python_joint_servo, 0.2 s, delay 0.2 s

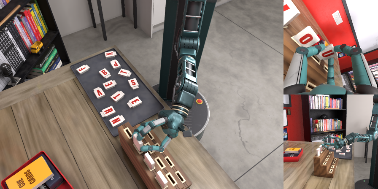R joints 1 7 94 -23 -33 90, 616 -148 946, 64 -77 -1, -67 -56 50, 34, tips 0 -26 152, 16 9 148, -27 16 152. Torso joints 664. Base. Camera 920 -97 1587, -60 -9 -79, -13 99 -1
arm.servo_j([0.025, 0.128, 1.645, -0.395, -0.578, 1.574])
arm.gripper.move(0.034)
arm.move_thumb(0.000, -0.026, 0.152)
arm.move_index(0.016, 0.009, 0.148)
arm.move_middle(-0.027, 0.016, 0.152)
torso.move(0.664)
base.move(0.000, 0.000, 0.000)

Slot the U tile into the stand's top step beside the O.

arm.servo_j([0.028, 0.135, 1.666, -0.340, -0.646, 1.531])
arm.gripper.move(0.019)
arm.move_thumb(-0.001, 0.001, 0.138)
arm.move_index(-0.001, 0.000, 0.138)
arm.move_middle(0.006, -0.008, 0.130)
